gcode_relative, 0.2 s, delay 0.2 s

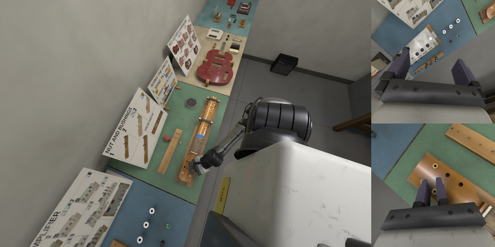R 174 -133 69, 50 51 -70, 71 -70 0, 16. L 293 376 534, 25 -16 -95, -74 -67 -8, 94. Base. Head -69 66. Camera 182 -56 889, 15 -39 -91, -93 -36 0

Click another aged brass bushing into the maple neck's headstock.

T1 G91 G1 X0.0 Y0.0 Z3.4 A0.0 B0.0 C0.0 S28.6
